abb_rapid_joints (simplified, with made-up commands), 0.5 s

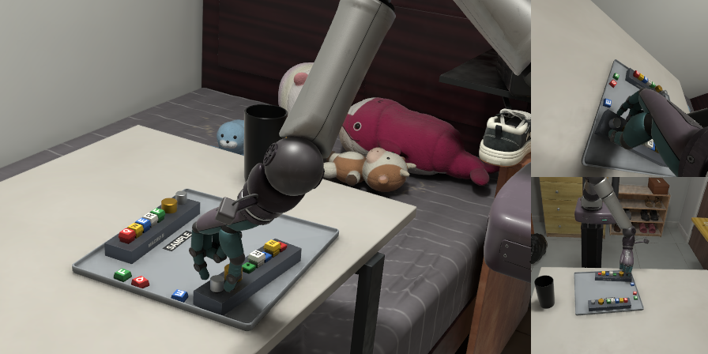R joints -5 57 36 109 64 -47 -51, 499 231 51, 0 0 -100, 100 -6 0, 19, tips 15 23 125, 15 70 125, 6 43 74, -10 40 66, -21 39 59. Torso joints 813. Base. Camera -109 1058 675, 49 -77 -41, -83 -56 5
MoveAbsJ [-4.6,57.3,36.2,109.5,64.2,-46.6,-51.3], v10, fine, tool0;
g_MoveTo 18.6;
Set_thumb [15.1,23.2,124.7];
Set_index [15.2,70.1,125.0];
Set_middle [6.5,43.5,73.9];
Set_ring [-10.0,40.4,65.6];
Set_little [-21.3,39.3,59.0];
Set_torso [812.7];
Set_base [0.0,0.0,0.0];

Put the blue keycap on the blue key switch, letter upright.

MoveAbsJ [-6.2,54.4,37.7,107.0,76.2,-51.4,-52.1], v50, fine, tool0;
g_MoveTo 18.7;
Set_thumb [15.1,23.3,124.7];
Set_index [15.0,70.3,125.0];
Set_middle [6.4,43.5,73.3];
Set_ring [-10.0,40.4,65.5];
Set_little [-21.4,39.3,59.9];
